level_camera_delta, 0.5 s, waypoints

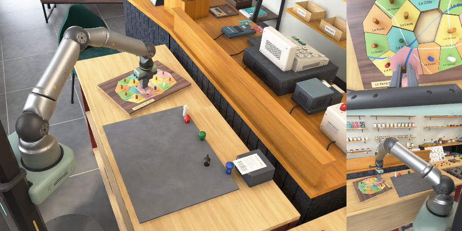R -135 1051 1470, -12 98 13, 80 2 60, 10. Base. Camera 1134, 1 65 76, 100 -1 0

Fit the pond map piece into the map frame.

R500505595501544499490 B500500500
